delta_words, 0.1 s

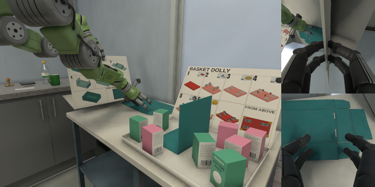R 14 275 915, 59 70 42, 59 -1 -81, 73, tips 18 -45 146, 18 44 147, -18 44 147, -18 -44 147. L -255 18 1028, 44 90 -4, -62 33 71, 0, tips 18 4 146, 18 -8 146, -18 -8 146, -18 5 145. Base. Camera 320, 0 23 97, 100 1 0

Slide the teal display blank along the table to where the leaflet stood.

R down 19 away 1 tipaway 0 open 1t500500500i500500500m500500500r500500500 L up 1 near 1 tipaway 0t500480489i500533477m500530481r500477487 B500500500
